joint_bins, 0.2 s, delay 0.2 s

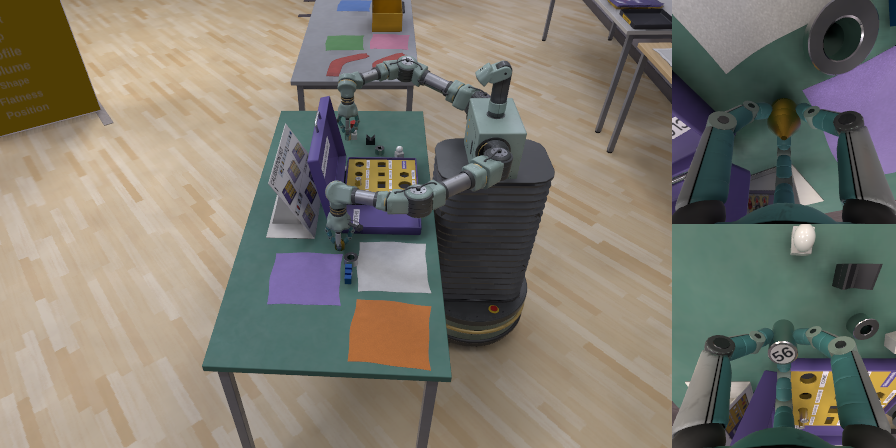R joints 108 35 -113 67 -104 101 28, 610 -295 106, 0 0 -100, -86 51 0, 26, tips 0 -22 146, 18 10 146, -18 10 146. L joints 91 42 -95 61 -120 105 76, 611 377 28, 0 0 -100, 0 100 0, 32, tips 0 24 147, 21 -12 146, -21 -12 146. Torso joints 254. Base. Camera 485 1786 1354, 7 -75 -66, -100 -7 -4

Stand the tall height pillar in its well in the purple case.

130 129 132 153 127 126 153 20 128 128 128 128 128 128 128 128 128 128 128 128 128 128 128 128 31 128 128 128 128 128 128 128 128 128 128 128 128 128
